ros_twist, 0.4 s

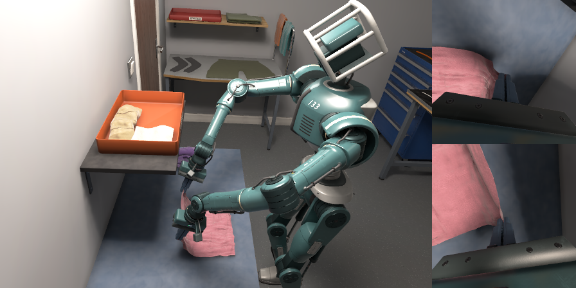R 573 7 99, 38 12 -92, 93 -5 37, 2. L 571 259 99, 37 -9 -92, 93 3 37, 2. Base. Camera 506 1023 1028, -5 -83 -56, -100 2 6

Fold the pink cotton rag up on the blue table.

right_twist: {linear: {x: 0.004, y: -0.002, z: -0.004}, angular: {x: 0.00, y: 0.00, z: 0.00}}
right_gripper: {position: 0.001}
left_twist: {linear: {x: 0.005, y: 0.001, z: -0.002}, angular: {x: 0.00, y: 0.00, z: 0.00}}
left_gripper: {position: 0.000}
cmd_vel: {linear: {x: 0.000, y: 0.000}, angular: {z: 0.000}}
